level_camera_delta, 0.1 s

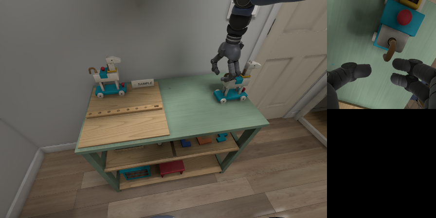R 298 428 633, 0 100 -1, 45 -1 -89, 35, tips 0 -29 158, 15 28 161, -15 28 160. Camera 589, 0 73 68, 100 0 0

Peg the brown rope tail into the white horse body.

R497471499500500500527t500485514i500514514m500514514
